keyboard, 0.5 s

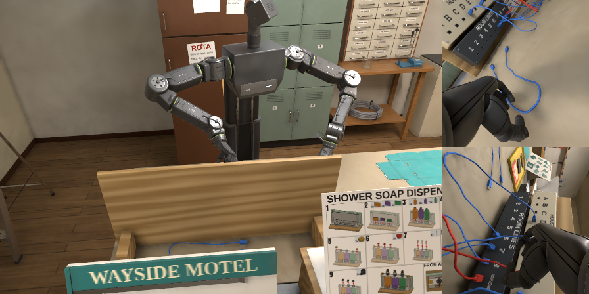R -12 832 1110, -26 68 -68, 93 0 -36, 16, tips 14 20 91, 14 59 92, 6 37 62, -8 34 56, -18 33 50. L 449 998 1313, 0 100 0, 59 0 81, 16, tips 14 -19 91, 14 -59 92, 5 -36 62, -8 -35 55, -18 -33 49. Base. Camera 1019, -2 54 84, 100 4 0

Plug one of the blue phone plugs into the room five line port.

R> d89 f28 w28 e3 L> d15 r62 s1 k4 l5 ring 0 1 0
